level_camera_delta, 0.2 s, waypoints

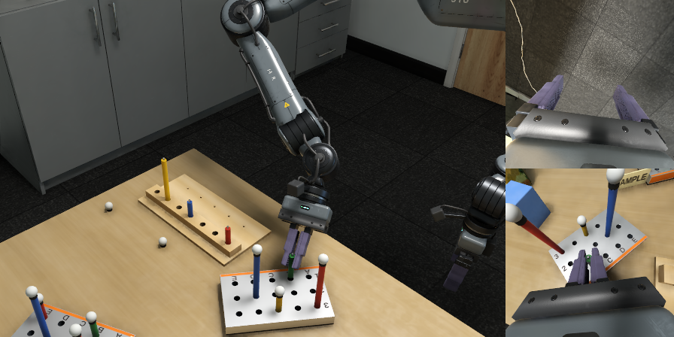R 86 775 750, -30 67 -68, -92 -1 39, 11. L 466 891 837, -16 99 -5, 45 12 88, 94. Base. Camera 1594, 1 59 81, 100 -1 0

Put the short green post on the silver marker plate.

R501504500500500500489 L500500500 B500500500
